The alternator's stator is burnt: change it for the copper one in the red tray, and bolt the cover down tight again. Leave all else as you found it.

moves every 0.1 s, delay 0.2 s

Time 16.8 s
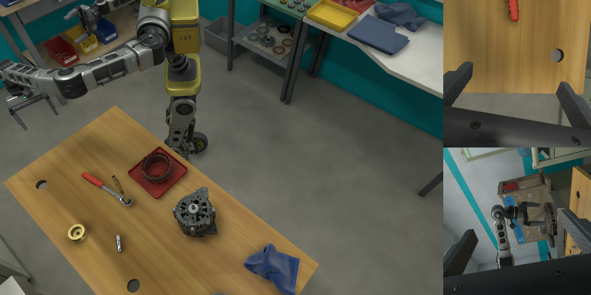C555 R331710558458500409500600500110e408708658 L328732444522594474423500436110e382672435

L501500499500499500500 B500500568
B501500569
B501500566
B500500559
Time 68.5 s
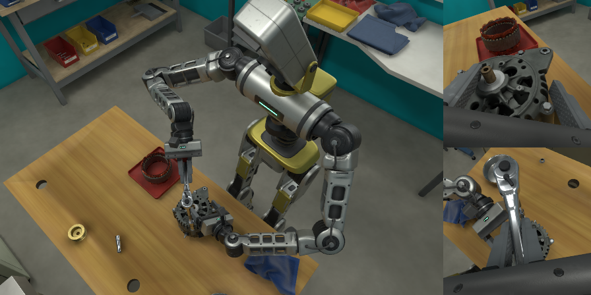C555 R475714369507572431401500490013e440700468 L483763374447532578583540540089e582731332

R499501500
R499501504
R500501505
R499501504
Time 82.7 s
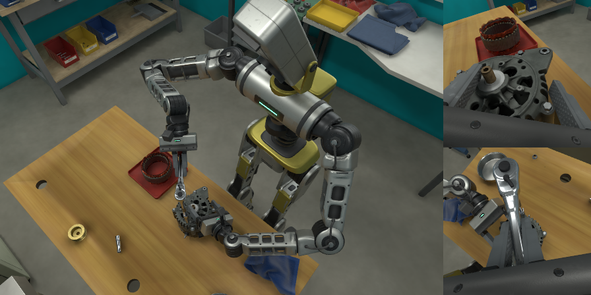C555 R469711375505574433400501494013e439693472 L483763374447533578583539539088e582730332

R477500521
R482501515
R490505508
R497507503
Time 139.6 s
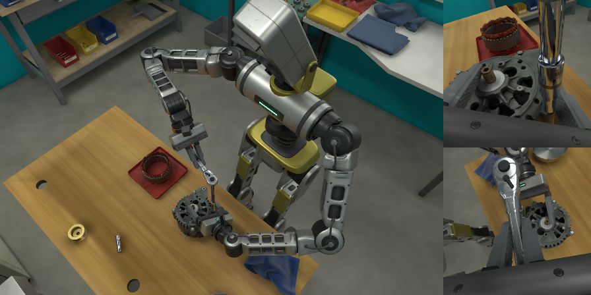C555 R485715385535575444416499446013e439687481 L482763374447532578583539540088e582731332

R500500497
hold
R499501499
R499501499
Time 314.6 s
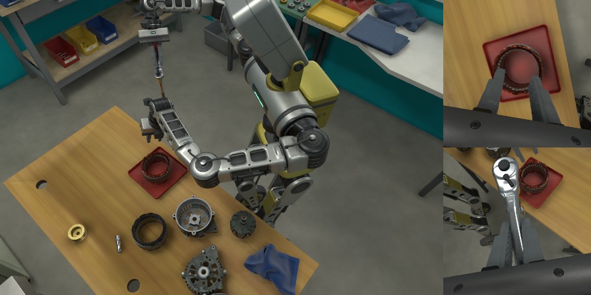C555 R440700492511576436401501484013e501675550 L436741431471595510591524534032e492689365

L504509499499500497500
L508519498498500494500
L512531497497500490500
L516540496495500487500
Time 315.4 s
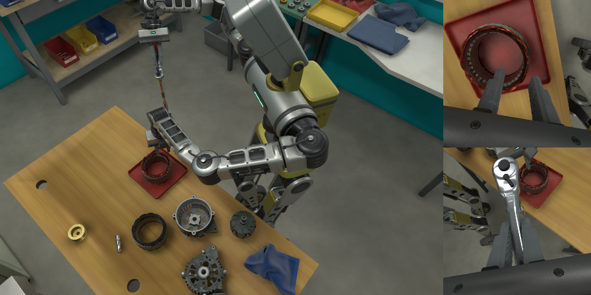C555 R440700492511576436401501485013e501675550 L443761429493600502594506533032e492696372

L502526499
L501517499
L500509500
hold
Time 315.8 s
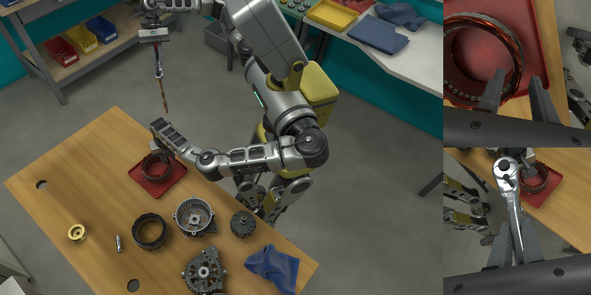C555 R440700492511576436401501485013e501675550 L446775429500600500595500533032e495703379

hold
hold
L500499499500500500468
hold
hold
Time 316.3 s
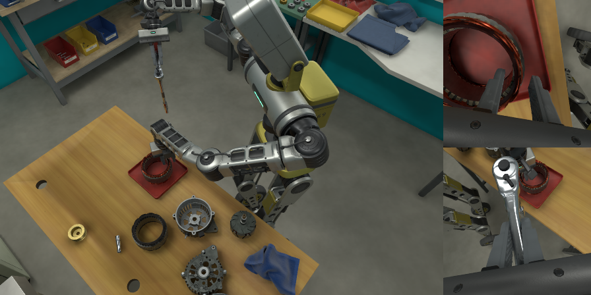C555 R440700492511576436401501485013e501675550 L446777429500600500595500533032e495704380

hold
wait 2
L500493501
L500485501
L500473501
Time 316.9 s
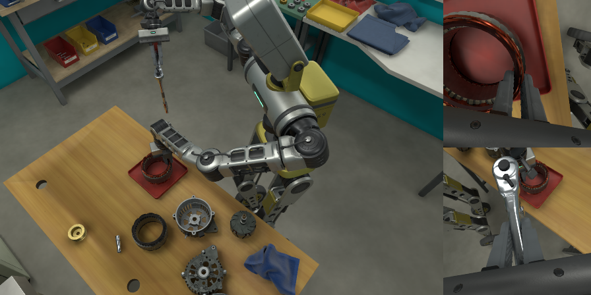C555 R440700492511576436401501485013e501675550 L446777429500600500594500533011e495704379

L498463500
L498452500
L498451500
L499461500
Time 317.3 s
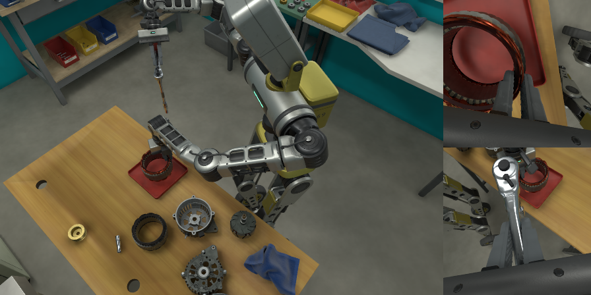C555 R440700492511576436401501485013e500675550 L446769429503600501594497533011e494700377

L500474500
L499485500
hold
L499495500
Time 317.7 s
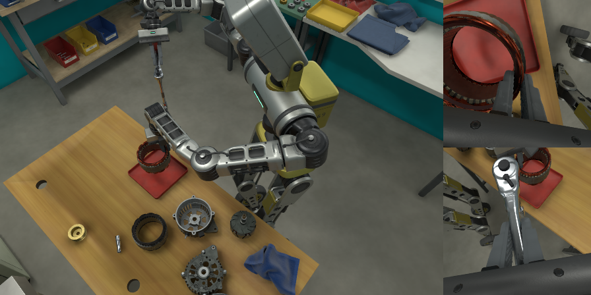C555 R440701492511576436401501484013e500675550 L446754429502600501595498533011e492693374

hold
L500495500499500504500 B500500501
B500500509
L499495499499500504500 B500500523
B500500539
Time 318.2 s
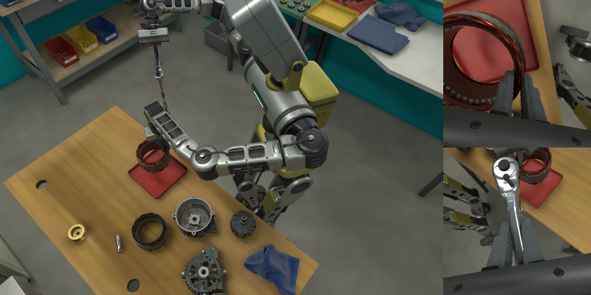C555 R440701492511576436401501484013e500675550 L446753429502600501595498533011e492692373

R500498498 B500500552
B500500562
R501498499 L500495499 B500500568
B500500569
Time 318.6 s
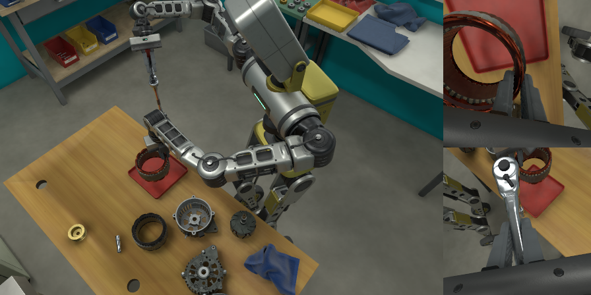C555 R435701482516576437403501476013e488675543 L447753419501600500592499540011e498692366

B500500565
B500500557
B500500546
B500500531
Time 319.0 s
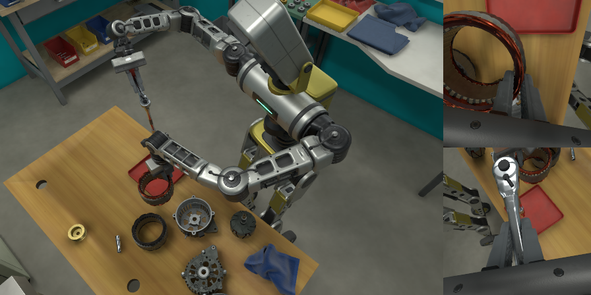C555 R427701452530576443411501455013e467675527 L452753394501600501580499560011e513692355

R501498502 B500500515
R501498503 L499495502
hold
hold
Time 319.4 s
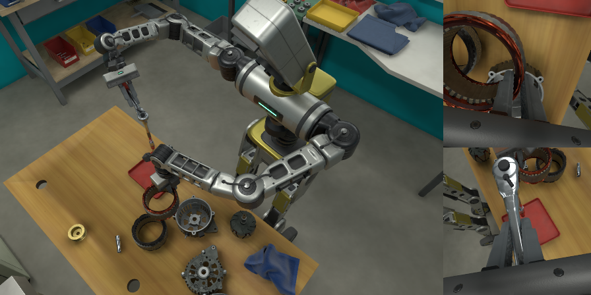C555 R426701439536577446416501446013e458675517 L457753383501600501573499568011e521692351

hold
L504495500499497502500
L508495500499493502500
L512495499498489502500
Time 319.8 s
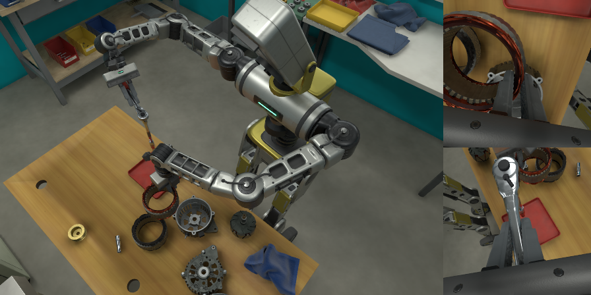C555 R426701440535576446416501446013e458675517 L457753384500600501574499568011e521692351

L514495498498486502500
L517495498498485502500
L518495498499484502500
L518495498498483502500
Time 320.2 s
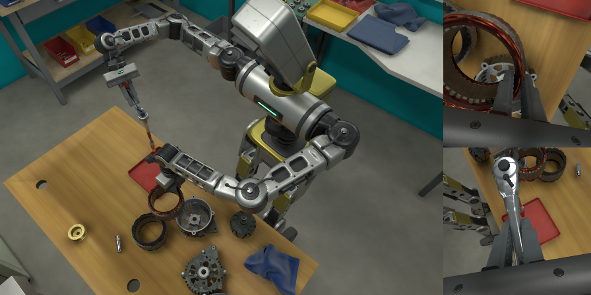C555 R426701439535576446416501446013e458675517 L461753384500600501562499578011e524693347

L518495498498483501500
L518495498498483501500
L518496498498483501500
L516496498498484501500
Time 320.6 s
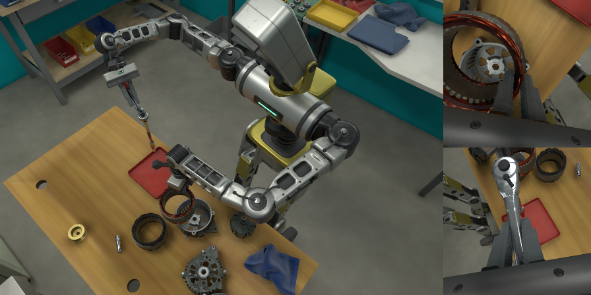C555 R426701439535576446416501446013e458675517 L468753383499600501543499590011e528695341

L514498499498486501500
L509503499498491501500
L505507500
L502503499
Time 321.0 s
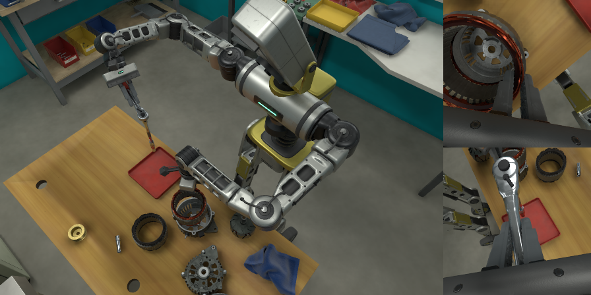C555 R426701439535576446416501446013e458675517 L476753383499600502516499599011e532697336

L501497499497500500500
L501495499496499500500
hold
L500495500497500500500
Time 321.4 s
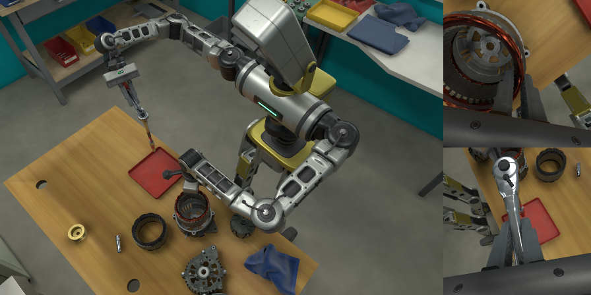C555 R426701439535576446416501446013e458675517 L478756383499600502513498599011e534698335

L500495500
L500495500497501500500
hold
hold
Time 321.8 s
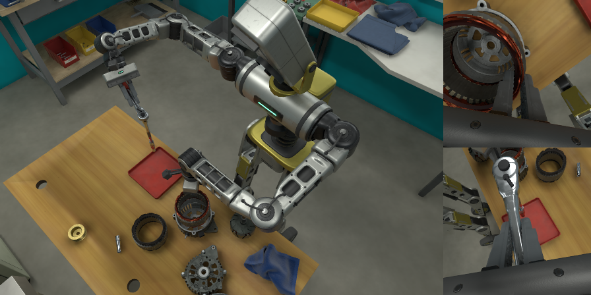C555 R426701439535576446416501446013e458675517 L477756383500600501512499599011e533698336

L501500498497500500500
L501505497496500499500
L501506497497500499500
L500502499499499500500
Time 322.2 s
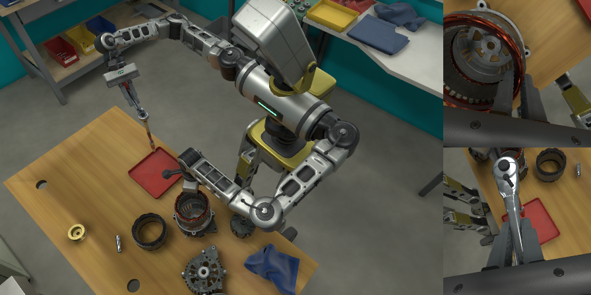C555 R426701439535576446416501446013e458675517 L477757383500600501513499599011e533698336

L500500499500499500500
L500499500501500500500
hold
hold
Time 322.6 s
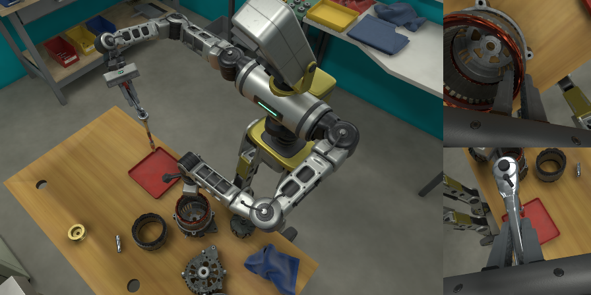C555 R426701439535576446416501446013e458675517 L478761382502600502513498599011e533700337

hold
hold
L500496499501500500500
L500497499503500500500
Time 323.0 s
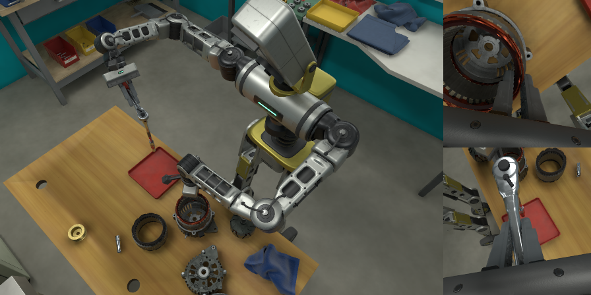C555 R426701439535576446416501446013e458675517 L478761382502600504513496599011e534701336

L501499498502500500500
L501500499499500500500
L500500498
L500499497
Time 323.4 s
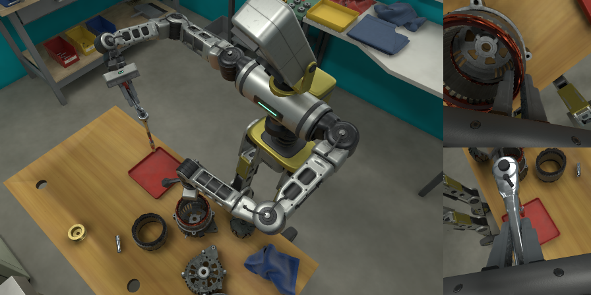C555 R426701439535576446416501446013e458675517 L478762382503599510513490599011e535702335

L500498496
L501499496
L501500497495500501500
L501501497493500501500
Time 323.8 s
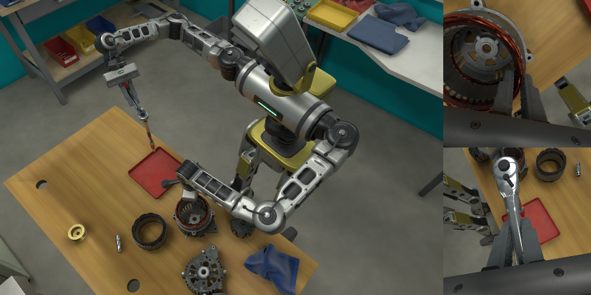C555 R426701440535576446416501446013e458675517 L477763381503599510513490599011e535702336

L501501498492500501500
L501501498492500502500
L501501498493500502500
L501501498494499501500
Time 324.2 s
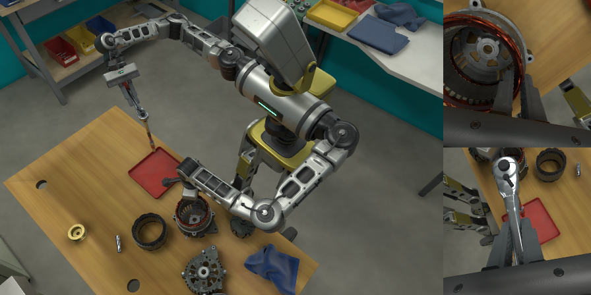C555 R426701440535576446416501446013e458675517 L477765381503600503513496599011e534702337

L500500499494499501500
L500499499
L501498499496500500500
hold
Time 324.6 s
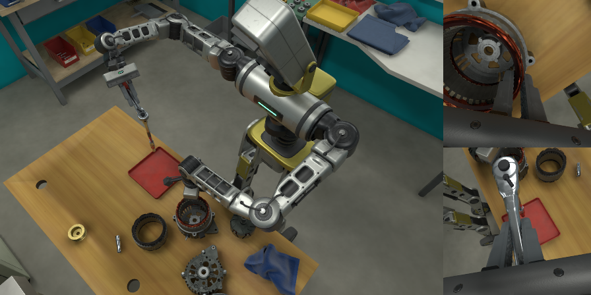C555 R426701439535576446416501446013e458675517 L477767381501600498513501599011e533702338

hold
hold
L500499500
L500503500
L501506500
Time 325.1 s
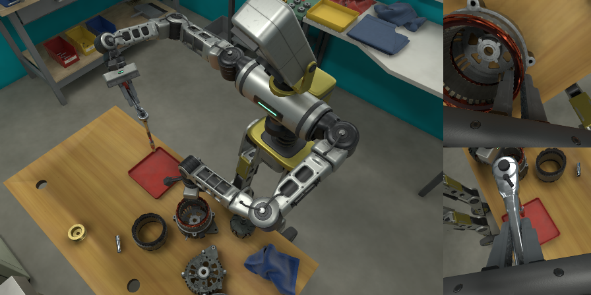C555 R426701439535576446416501446013e458675517 L477767381502600498513502599011e533703338

L501510499
L500513499
L500515499
L500517499
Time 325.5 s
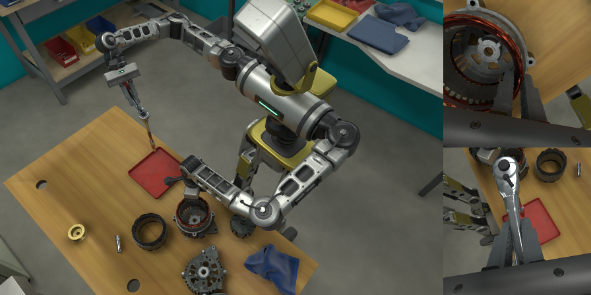C555 R426700440535576446416501446013e458675517 L478768381500600497513503599011e533703339

L501519499
L501521499
L500522499
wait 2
L501520499
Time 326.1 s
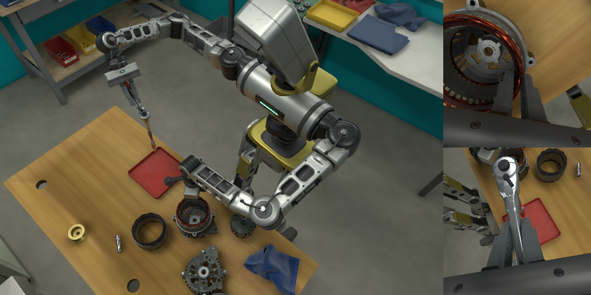C555 R427700440535577446416501446013e458675517 L478768381501600497512503599011e533703339

hold
L501518499
L501513499
L501506499
L501500499
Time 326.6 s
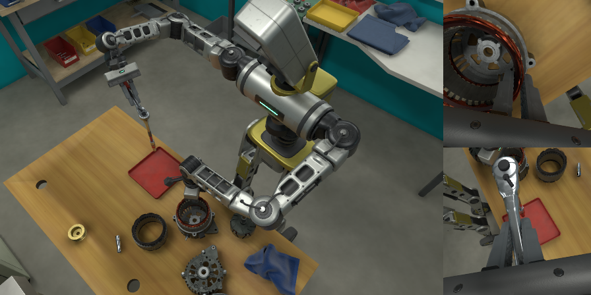C555 R427700440535576446416501446013e458675517 L477769381501600497512503599011e533703339

L501495499
L501494499
L500493499
L500494499
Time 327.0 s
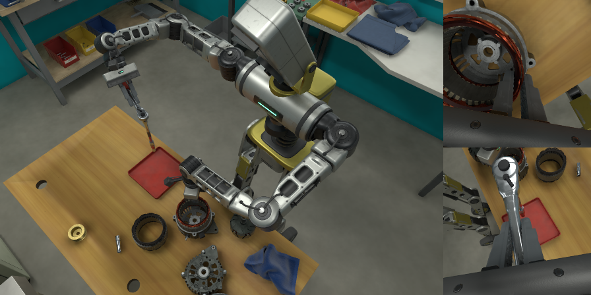C555 R426701440535576446416501446013e458675517 L477768381501600497512503599011e533703338

L500496499
L500498499
L501499499
L501499498
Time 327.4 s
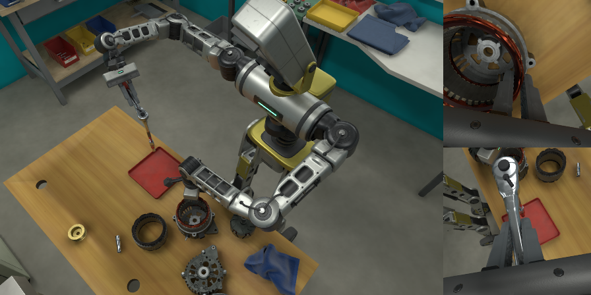C555 R426700439535576446416501446013e458675517 L478768381502600498513502599011e533703338

L501499498
hold
hold
hold
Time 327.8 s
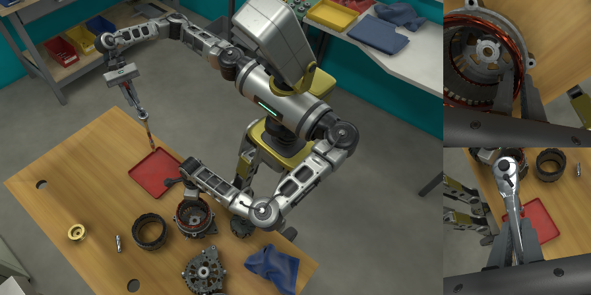C555 R426700439535576446416501446013e458675517 L478769381502600498513502599011e533703338

L500498499
L500500499
L500502500
L500502499
hold
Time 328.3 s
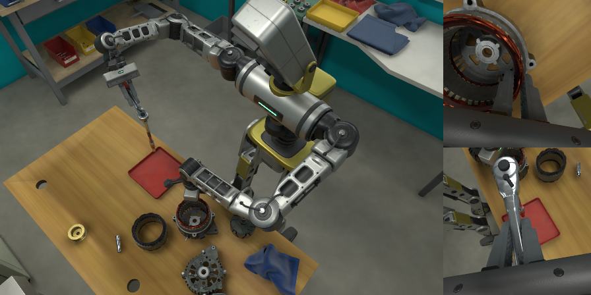C555 R426700440535576446416501446013e458675517 L478770381502600498513502599011e533704339

hold
L500498499
L500495499499500500500
hold
L500495499499500500500
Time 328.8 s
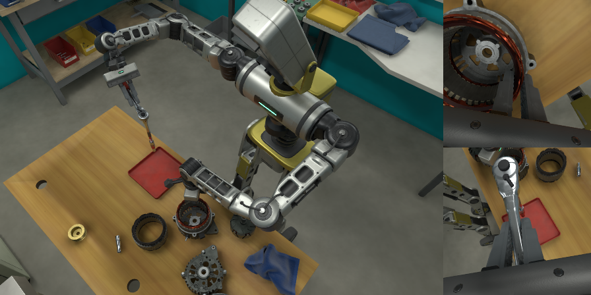C555 R426701440535576446416501446013e458675517 L478770381501600498513502599011e533704339

L500496500
L500498500
L501499500
L501500500
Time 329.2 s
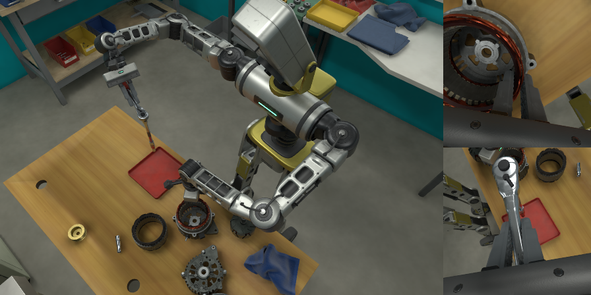C555 R426700439535576446416501446013e458675517 L478770381502600500512500599011e534704338

hold
hold
hold
L500497500
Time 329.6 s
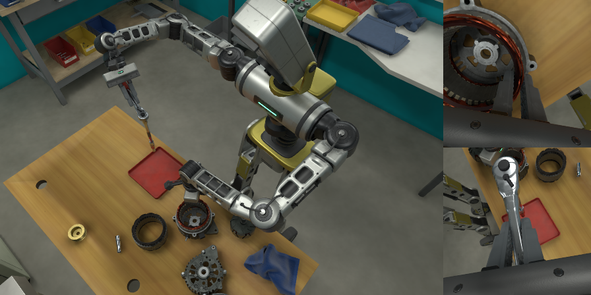C555 R426700439535576446416501446013e458675517 L478772381502600500513500599011e534705338

L500499500
L500501500
L500501500
L500500500
L501499500
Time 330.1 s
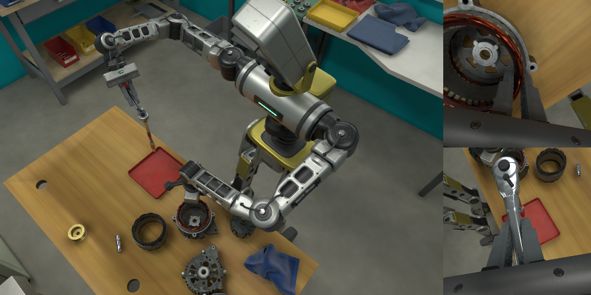C555 R426701439535576446416501446013e458675517 L478773381502600499512500599011e534705339

L501499500
L501499500497501500500
hold
L501499500
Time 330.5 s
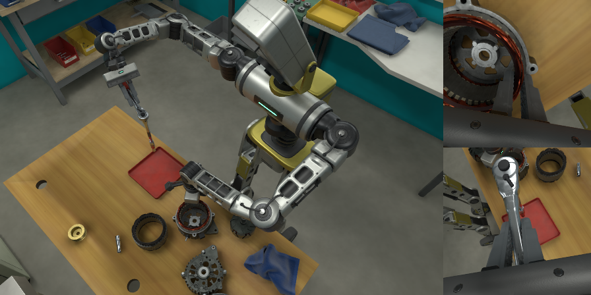C555 R426700439535576446416501446013e458675517 L478774381501600499512501599011e534706339

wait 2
L501502500500500499521
L501500500
hold
L500498499
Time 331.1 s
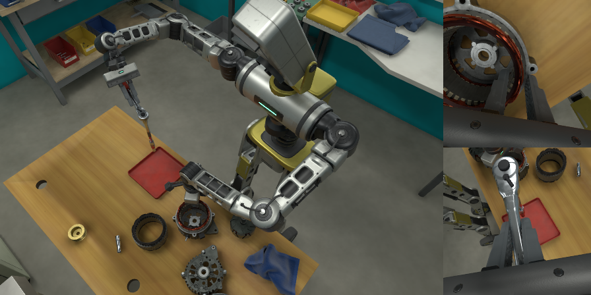C555 R426700440535576446416501446013e458675517 L478774381501600500513500599022e534706339

L500492499
L501484499
L504474498500500502500
L508466495499498504500
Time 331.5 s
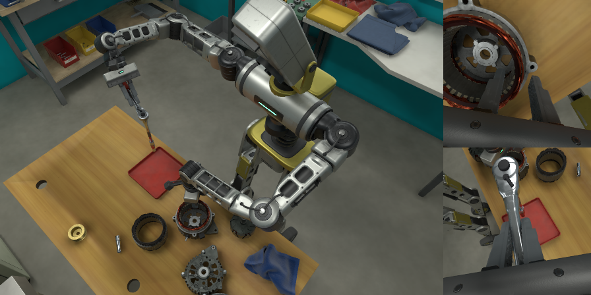C555 R426701440535576446416501446013e458675517 L478773381502600499513501599032e534705339

L515462492499497505500
L522462489499496507500
L529466485498495508500
L533471483498496508500
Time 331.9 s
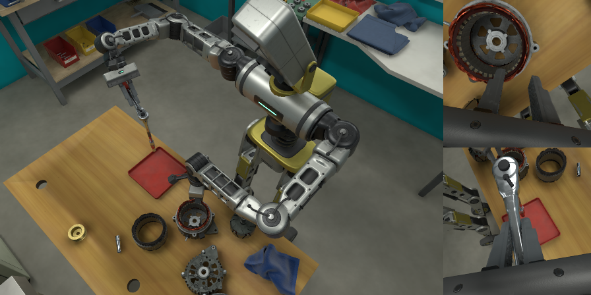C555 R426701440535576446416501446013e458675517 L482757378495600498510503599032e537699332

L536475482499496507500
L538477481499496506500
L539479481499496506500
L539481481499496506500
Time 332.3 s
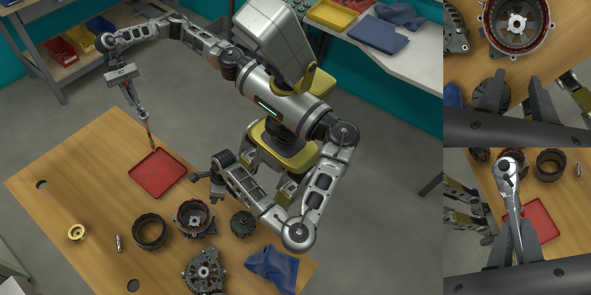C555 R426700440535576446416501446013e458675517 L497744371483598495503506600032e551693320

L537482482499496506500
L534484484499497505500
L525488488499498504500
L515492491
